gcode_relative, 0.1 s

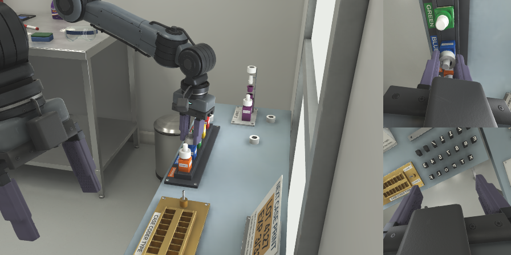R 380 -274 272, 34 0 -94, 0 -100 0, 94. L 268 256 84, -7 0 -100, 100 0 -7, 27. Base. Camera 713 -544 586, -43 78 -46, 87 49 1

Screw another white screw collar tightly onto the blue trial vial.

T2 G91 G1 X-0.1 Y0.2 Z-1.9 A0.0 B-1.2 C-0.5 S14.8
